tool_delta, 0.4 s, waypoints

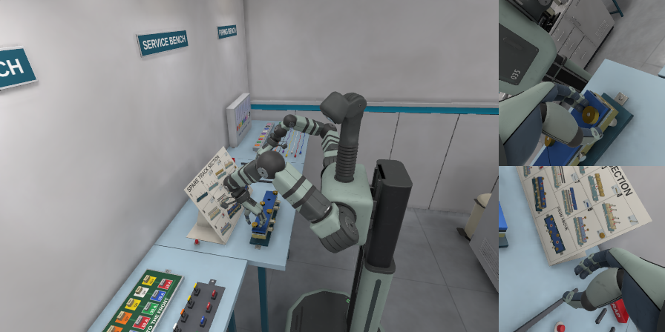R 40 695 1288, 0 100 0, -98 0 -19, 32, tips 13 17 105, 20 61 105, 5 62 105, -8 34 55. L -20 758 880, 0 100 0, -93 0 38, 37, tips 13 -14 104, 20 -63 105, 5 -63 105, -8 -34 56. Base. Camera 842, -3 48 88, 100 6 0

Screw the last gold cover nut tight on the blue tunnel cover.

R500501501500500500499t500500500i500500500m500501499r500500500 L503500501500499448499t500499500i500500500m500500500r500500500
